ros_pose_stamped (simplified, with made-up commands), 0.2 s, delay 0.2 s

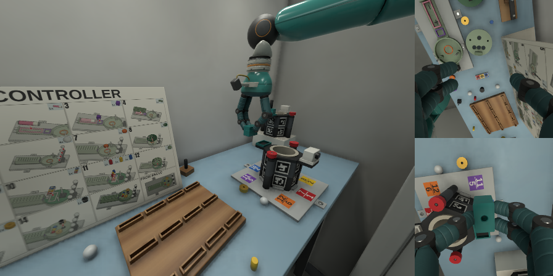R 360 -451 181, 0 1 -100, 97 -25 0, 16, tips 0 -17 144, 12 17 146, -12 17 146. L 478 165 291, 0 0 -100, 87 -50 0, 62, tips 0 40 145, 12 -39 146, -12 -39 146. Base. Head -46 20. Camera 173 -67 290, 65 -67 -34, -72 -70 0
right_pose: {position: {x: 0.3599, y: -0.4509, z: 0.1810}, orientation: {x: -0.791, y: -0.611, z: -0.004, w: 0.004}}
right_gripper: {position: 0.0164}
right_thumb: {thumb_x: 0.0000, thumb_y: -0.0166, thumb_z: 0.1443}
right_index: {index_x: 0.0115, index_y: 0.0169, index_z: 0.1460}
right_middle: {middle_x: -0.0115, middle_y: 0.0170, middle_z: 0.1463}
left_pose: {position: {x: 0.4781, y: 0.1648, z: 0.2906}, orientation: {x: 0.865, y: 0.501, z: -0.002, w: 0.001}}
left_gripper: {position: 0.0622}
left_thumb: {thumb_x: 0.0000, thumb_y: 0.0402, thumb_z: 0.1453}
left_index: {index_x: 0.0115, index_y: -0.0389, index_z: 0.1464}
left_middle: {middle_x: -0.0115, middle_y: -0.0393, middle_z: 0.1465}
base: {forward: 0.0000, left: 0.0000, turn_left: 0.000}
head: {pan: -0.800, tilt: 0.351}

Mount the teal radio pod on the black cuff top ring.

right_pose: {position: {x: 0.3370, y: -0.5042, z: 0.1589}, orientation: {x: -0.766, y: -0.643, z: -0.004, w: 0.004}}
right_gripper: {position: 0.0014}
right_thumb: {thumb_x: 0.0000, thumb_y: 0.0139, thumb_z: 0.1263}
right_index: {index_x: 0.0115, index_y: -0.0092, index_z: 0.1340}
right_middle: {middle_x: -0.0115, middle_y: -0.0083, middle_z: 0.1339}
left_pose: {position: {x: 0.4781, y: 0.1649, z: 0.2907}, orientation: {x: 0.865, y: 0.501, z: -0.001, w: 0.000}}
left_gripper: {position: 0.0626}
left_thumb: {thumb_x: 0.0000, thumb_y: 0.0407, thumb_z: 0.1456}
left_index: {index_x: 0.0115, index_y: -0.0393, index_z: 0.1464}
left_middle: {middle_x: -0.0115, middle_y: -0.0396, middle_z: 0.1465}
